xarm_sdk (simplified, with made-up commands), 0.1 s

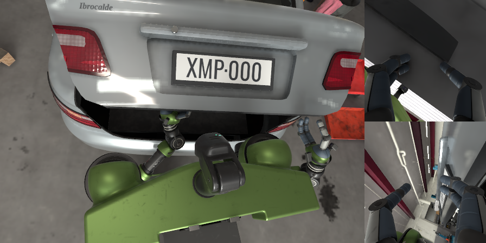R 189 -461 1627, 90 18 39, 41 -6 -91, 59, tips 0 -39 145, 12 38 146, -12 38 147. L 379 -33 1523, 29 -30 91, 64 77 5, 61, tips 0 39 145, 12 -38 146, -12 -40 144. Camera 25 152 2325, 30 -20 -93, -17 -97 16
right.set_servo_cartesian([189.4, -461.2, 1626.8, -66.8, -7.1, -81.9])
right.set_gripper_position(400)
right.move_thumb(0.0, -38.7, 145.2)
right.move_index(11.5, 37.7, 146.1)
right.move_middle(-11.5, 37.8, 146.7)
left.set_servo_cartesian([379.0, -33.1, 1523.5, 2.9, 24.5, -38.6])
left.set_gripper_position(409)
left.move_thumb(0.0, 38.9, 145.0)
left.move_index(11.5, -37.6, 146.4)
left.move_middle(-11.5, -40.2, 143.7)

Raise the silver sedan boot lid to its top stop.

right.set_servo_cartesian([183.0, -461.0, 1627.5, -66.6, -7.2, -82.0])
right.set_gripper_position(404)
right.move_thumb(0.0, -38.8, 145.0)
right.move_index(11.5, 38.0, 146.1)
right.move_middle(-11.5, 38.4, 146.5)
left.set_servo_cartesian([384.5, -35.0, 1559.6, 2.9, 19.6, -39.7])
left.set_gripper_position(532)
left.move_thumb(0.0, 38.5, 145.0)
left.move_index(11.5, -37.7, 146.5)
left.move_middle(-11.5, -75.2, 141.7)
